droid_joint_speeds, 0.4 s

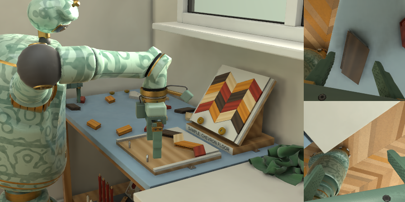R joints -3 115 20 118 142 -97 64, 417 -382 215, 0 0 -100, 0 -100 0, 110. L joints 137 140 -107 104 111 -126 -53, 144 646 37, 1 0 -100, 89 45 1, 66. Torso joints 232. Base. Camera 280 -1357 628, 13 95 -29, 99 -13 0

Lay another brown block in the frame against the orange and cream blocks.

[-0.01, 0.00, 0.00, 0.00, 0.00, 0.00, 0.00, 0.00, 0.00, 0.02, -0.16, -0.02, -0.18, 0.24, -0.11, 0.40, 0.001, 0.000, 0.000, 0.000]
